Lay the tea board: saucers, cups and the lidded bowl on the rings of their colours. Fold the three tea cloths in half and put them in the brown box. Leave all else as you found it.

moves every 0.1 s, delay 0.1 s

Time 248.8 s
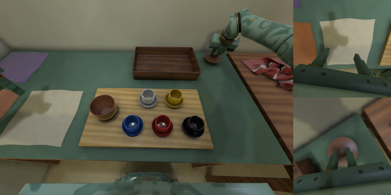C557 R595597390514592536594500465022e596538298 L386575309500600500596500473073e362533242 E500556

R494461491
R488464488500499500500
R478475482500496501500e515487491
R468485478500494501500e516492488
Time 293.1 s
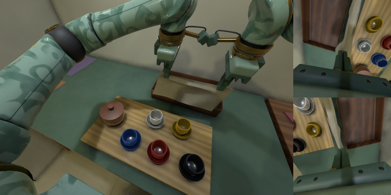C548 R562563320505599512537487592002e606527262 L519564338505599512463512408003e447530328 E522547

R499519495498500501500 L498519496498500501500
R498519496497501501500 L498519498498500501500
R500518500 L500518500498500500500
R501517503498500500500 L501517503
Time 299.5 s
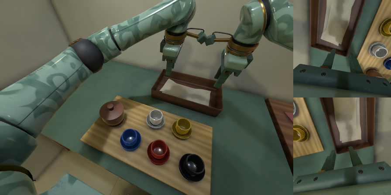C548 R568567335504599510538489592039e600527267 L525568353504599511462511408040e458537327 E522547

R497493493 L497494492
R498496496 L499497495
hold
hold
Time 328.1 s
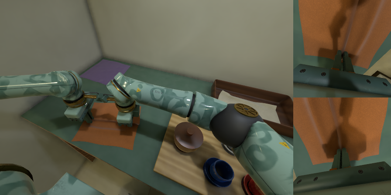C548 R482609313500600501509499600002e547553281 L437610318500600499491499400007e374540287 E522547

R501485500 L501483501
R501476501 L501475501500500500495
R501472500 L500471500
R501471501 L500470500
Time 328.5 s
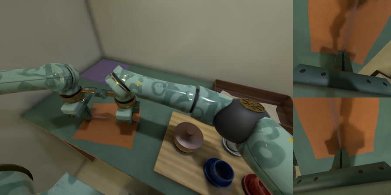C548 R483602313500600501509499600002e548549281 L437603319500600499491499400002e373539287 E522547

R502472501 L501471500
R502472501499501500500 L501471501
R502472500 L502471501
R503473501 L502472502
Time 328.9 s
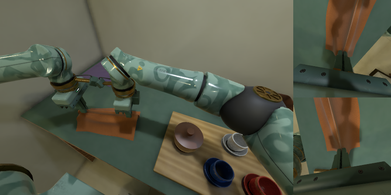C548 R483590314500600500510500600002e548542282 L438590319500600499491500400002e373537286 E522547

R504473502 L504473503500501501500
R506474503 L506474505
R509475504500501500500 L509476507500502500500
R512477505500503500500 L512478509500503500500
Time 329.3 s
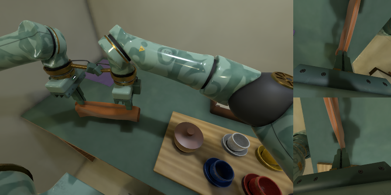C548 R485579315500600500510500600002e549534282 L440579321500600500490500401002e375537290 E522547

R514478506500504500500 L514479511500504500500
R515479508500505500500 L516480513500504501500
R517480508500505499500 L517481513500504501500
R516481508500504499500 L516483513500504500500
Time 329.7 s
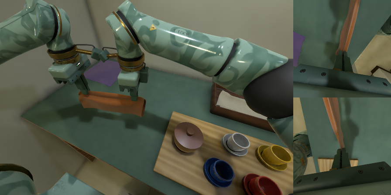C548 R490571317500600500515500599002e553528282 L445572325500600499485500401002e381538299 E522547

R515483507500503500500 L514484512500504500500
R512487505500503500500 L511487509e511492512
R509490504500503500500 L509491507501502500500e509489508
R505494502 L504495504e505494504
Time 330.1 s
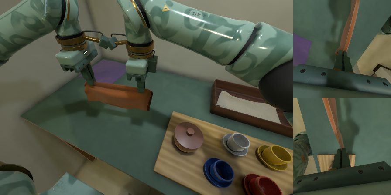C548 R496564320500600500521500598002e556523281 L451565330500600499480499402002e388536306 E522547

L501498501
L499500499500500500500
hold
hold
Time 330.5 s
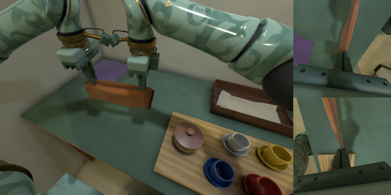C548 R497563320500600500522500598002e556522281 L452564331500600500479500402002e389535307 E522547

hold
hold
hold
hold
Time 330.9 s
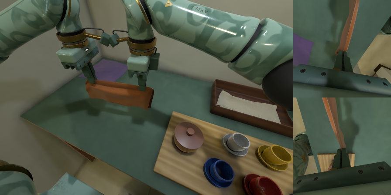C548 R497563321500600500522500598002e556522281 L452564331500600500479500402002e389535307 E522547

hold
hold
hold
hold
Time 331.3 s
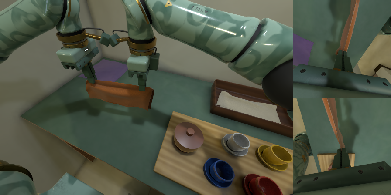C548 R497563321500600500522500598002e556522281 L452564331500600500479500402002e389535307 E522547

hold
hold
hold
hold
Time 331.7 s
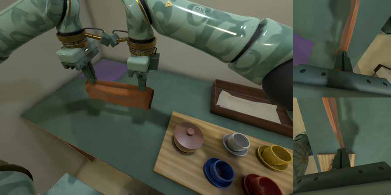C548 R497563321500600500522500598002e556522281 L452564331500600500479500402002e389535307 E522547

hold
hold
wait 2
R509499502501501499500 L508499504500501500500
R519498505501503499500 L518498509501503500500e515495513
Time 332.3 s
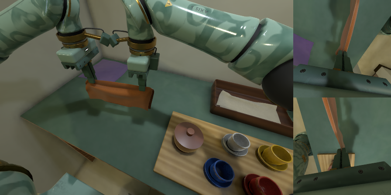C548 R497563321500600500522500598002e556522281 L452564331500600500479500402002e389535307 E522547

R529497509502505499500 L528497515502505500500e521489517
R534496511503506499500 L533496518503506500500e525490519
R537495511503506498500 L535495519504506499500
R539496511503507498500 L536496519504506499500
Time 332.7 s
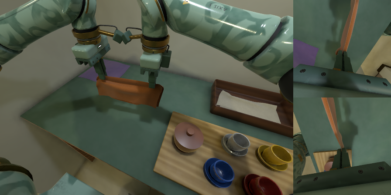C548 R507562324501600503527497596002e564522280 L462563336501600501473501404002e397531314 E522547

R540496510503507498500 L537496519504506499500
R541497507503506498500 L537496518504506500500
R541497502502504498500 L537497513503505500500
R541498498501503498500 L537498507503503500500
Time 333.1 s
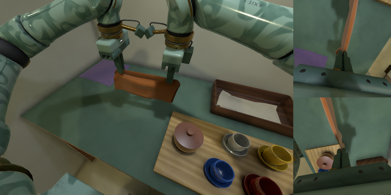C548 R522560328502600507535493593002e575521278 L478561344503600505465506407002e412531322 E522547

R541499493e531503489 L537498500
R541500490 L537498494
R541500488 L538499491e535498507
R540500488 L538500490
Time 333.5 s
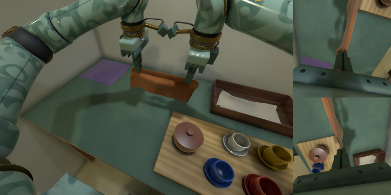C548 R538560326503600509538491592002e588522273 L494560344503600507462508408002e426529326 E522547

R538500488 L537500490
R535500489 L534500490
R530500490 L529500490
R524500492 L525499492
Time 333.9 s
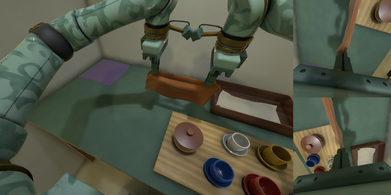C548 R553560322503600508538491592002e600522266 L510561340503600507463508408002e440528328 E522547

R519500494 L519499494
R514500495 L514499495
R507499497 L507500497
hold
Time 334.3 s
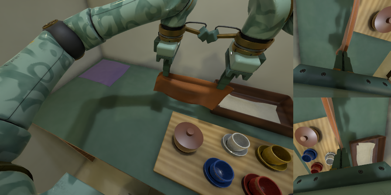C548 R561560319504600508538491592002e605523262 L519561337503600508463508408002e448527327 E522547

hold
L500499500500501500500
hold
hold
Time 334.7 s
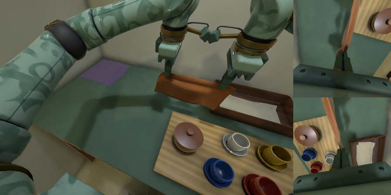C548 R562560319504600508538491592002e605522261 L519561337503600508462508408002e449527327 E522547

hold
B500495500
B501486500
B501474500
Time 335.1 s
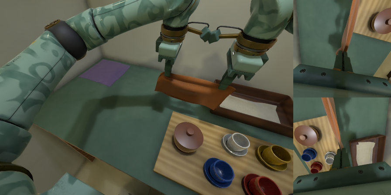C548 R562560319504600508538491592002e606522261 L520561337503600508462508408002e450527327 E522547

B501463500
B502453500
B502446500
B502440500
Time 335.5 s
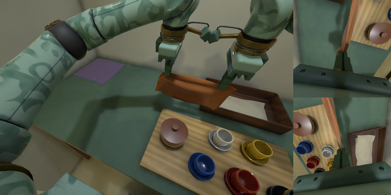C548 R562560319504600508538491592002e608522260 L520561337503600507462508408002e452527326 E522547

R501500499 B502436499
B502434499
B502434500
B503437500
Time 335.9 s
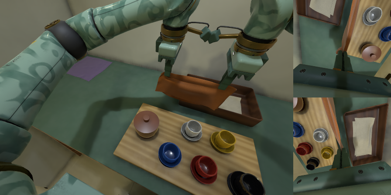C548 R562560319504600508538491592002e609522260 L520561337503600508462508408002e452527326 E522547

B503443500
B502450500
B501459500
B501469499
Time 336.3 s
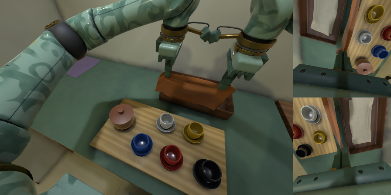C548 R562560319504600508538491592002e605523261 L519561337503600508462508408002e449527327 E522547

B501480499
hold
hold
hold
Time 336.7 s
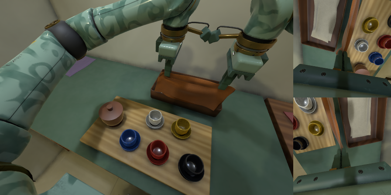C548 R561560319504600508538491592002e605523262 L519561337503600508462508408002e449527327 E522547

hold
hold
hold
hold
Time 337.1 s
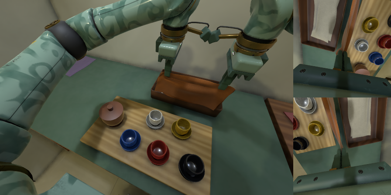C548 R562560319504600508538491592002e605522261 L519561337503600508462508408002e449527327 E522547

hold
hold
hold
hold
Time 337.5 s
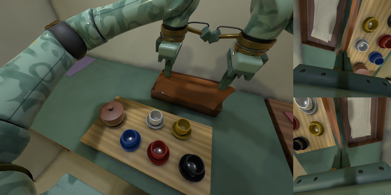C548 R562560319504600508538491592002e605522261 L520561337503600508462508408002e449527327 E522547

hold
hold
hold
hold
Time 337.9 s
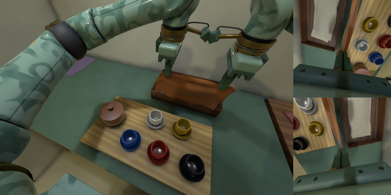C548 R562560319504600508538491592002e605522261 L520561337503600508462508408002e449527327 E522547

hold
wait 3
R499507498 L499508499
R499516498 L499516498
R498521498499500500500 L498520498
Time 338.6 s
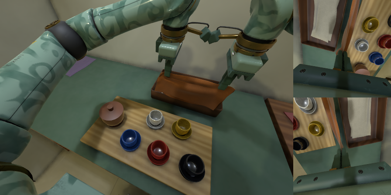C548 R561561319504600508538491592002e606523261 L519562337503600508462508408002e449528328 E522547

R498521497 L498520498
R498520497 L498520498499500500500
R499519498500501501500 L499520499
R500518501 L501518502
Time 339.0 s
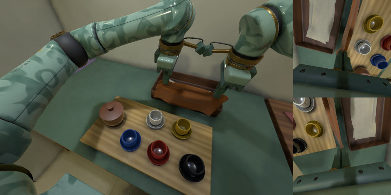C548 R561570318504600507538492592002e607529262 L519571336503600507462508408002e448534328 E522547

R502517505500500500500 L502517505
R504515509501500499500 L503515508501500500500
R505514512502500499500 L504513512502500499500
R506512514502500499500 L506511515503500499500e506515499
